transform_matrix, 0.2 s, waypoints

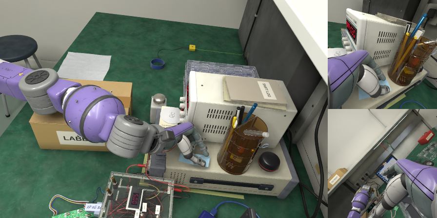R 483 -86 1054, -3 100 -7, 99 4 12, 96, tips 15 -12 123, 21 106 124, 4 106 125, -13 107 122. L 764 557 884, 63 39 -67, 52 -86 -2, 9, tips 15 -28 125, 16 -58 126, 7 -45 63, -10 -43 56. Camera 966 211 1385, -53 51 -68, 63 77 8
right matrix: -0.124 0.992 -0.033 0.483 0.068 0.042 0.997 -0.086 0.990 0.121 -0.073 1.054; gripper: 0.096; thumb: 0.015 -0.012 0.123; index: 0.021 0.106 0.124; middle: 0.004 0.106 0.125; ring: -0.013 0.107 0.122
left matrix: 0.581 0.515 0.630 0.764 0.334 -0.857 0.392 0.557 0.742 -0.017 -0.670 0.884; gripper: 0.009; thumb: 0.015 -0.028 0.125; index: 0.016 -0.058 0.126; middle: 0.007 -0.045 0.063; ring: -0.010 -0.043 0.056

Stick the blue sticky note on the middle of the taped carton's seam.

right matrix: -0.123 0.992 -0.033 0.483 0.069 0.042 0.997 -0.086 0.990 0.121 -0.073 1.054
left matrix: 0.579 0.515 0.632 0.764 0.336 -0.857 0.391 0.556 0.743 -0.014 -0.669 0.891; gripper: 0.001; thumb: 0.015 -0.036 0.123; index: 0.018 -0.048 0.122; ring: -0.010 -0.042 0.057
